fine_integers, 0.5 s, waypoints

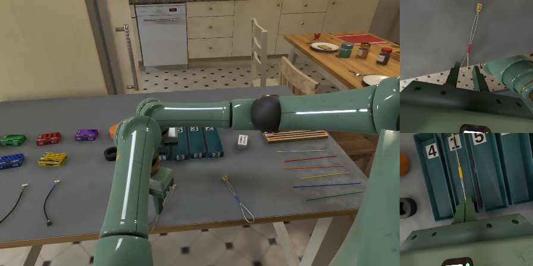R 664 -239 25, 27 -33 -90, -78 -63 0, 1. L 518 -37 56, 0 -1 -100, -97 -22 0, 30. Camera 191 228 556, 46 -67 -58, -83 -56 -2
66403,-23949,2524,26143,-12458,5906,92,51803,-3725,5620,24508,-19527,67,3000

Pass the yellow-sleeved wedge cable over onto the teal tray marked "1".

66415,-23968,2572,26143,-12458,5907,1505,51805,-3720,5620,24509,-19526,70,3000
